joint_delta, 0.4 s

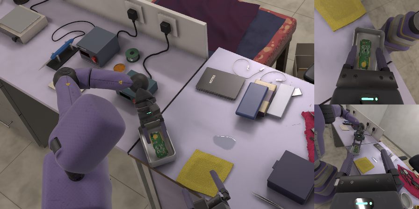R joints 57 32 -9 105 -55 84 -61, 345 -64 282, -17 98 -7, 89 19 42, 68. L joints 114 107 -117 121 -56 66 -78, 258 242 60, 12 -70 -70, -98 -18 1, 46. Torso joints 222. Camera 299 -499 1142, -2 63 -78, 98 -14 -13

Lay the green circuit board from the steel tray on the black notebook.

L467464422463509416420500
